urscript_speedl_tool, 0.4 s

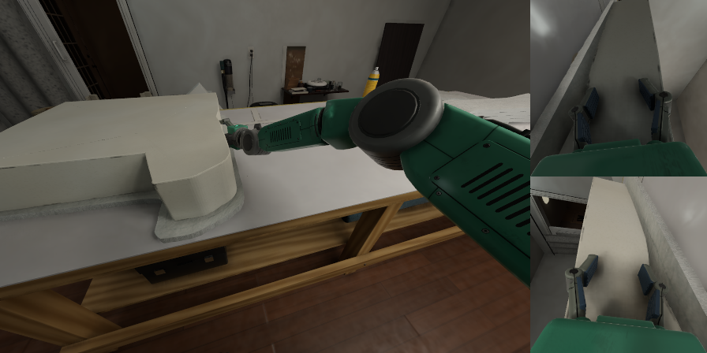R -156 281 631, -63 19 75, 6 98 -19, 66. L -777 287 445, 17 20 96, -4 -98 21, 65. Base. Camera 373, 0 62 79, 100 -1 0

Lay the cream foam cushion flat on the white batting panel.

speedl(in_tool([0.002, 0.011, 0.002, -0.05, -0.01, 0.03]), a=5) # right
rq_move(113) # right
speedl(in_tool([0.001, -0.011, 0.002, 0.04, 0.01, -0.03]), a=5) # left
rq_move(114) # left
set_base([0.000, 0.000, 0.000])
